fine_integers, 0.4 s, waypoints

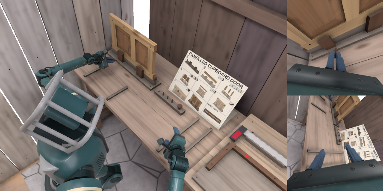R 462 10 223, 16 87 -46, 53 32 79, 67. L 266 753 96, 71 44 -55, 9 -83 -55, 7. Base. Camera 206 -525 1170, 14 64 -75, 98 -21 1
46169,1021,22336,-8385,-24227,-15388,6693,26596,75296,9573,-23544,1853,-10166,681,0,0,0

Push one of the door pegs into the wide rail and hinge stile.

46179,1036,22422,-8263,-24197,-15408,6693,25408,86014,8898,-21765,-1449,-12332,0,-16,-49,-7
